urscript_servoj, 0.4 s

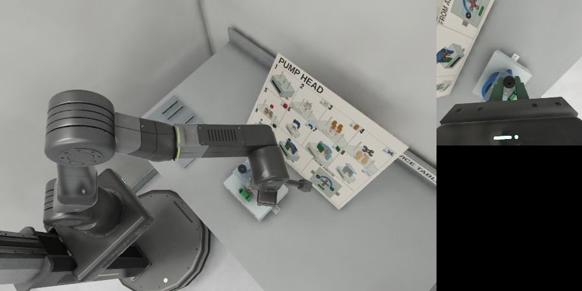R joints 34 43 74 0 62 18, 489 -363 129, 0 0 -100, -79 -62 0, 24. Torso joints 487. Camera 347 -483 941, 16 37 -91, 72 -68 -15
servoj([0.5858, 0.7552, 1.2967, -0.0022, 1.0820, 0.3220])
rq_move(200)
set_torso([0.487])

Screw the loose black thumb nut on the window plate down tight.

servoj([0.5873, 0.7515, 1.2996, 0.0028, 1.0854, 1.2165])
rq_move(224)
